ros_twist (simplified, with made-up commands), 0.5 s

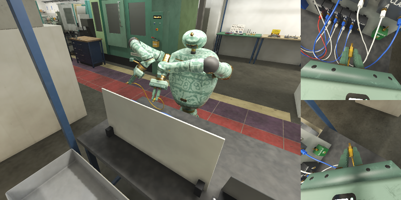R 506 -271 270, 45 -47 -76, -73 -69 0, 15. L 525 -42 221, 63 12 -76, 17 -99 -1, 15. Base. Camera 1186 427 701, -68 -52 -52, -60 80 -1

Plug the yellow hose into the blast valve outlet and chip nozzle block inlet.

right_twist: {linear: {x: 0.051, y: 0.017, z: -0.035}, angular: {x: 0.01, y: -0.01, z: 0.24}}
right_gripper: {position: 0.000}
left_twist: {linear: {x: 0.132, y: -0.014, z: -0.188}, angular: {x: 0.01, y: 0.01, z: -0.28}}
left_gripper: {position: 0.000}
cmd_vel: {linear: {x: 0.000, y: 0.000}, angular: {z: 0.000}}
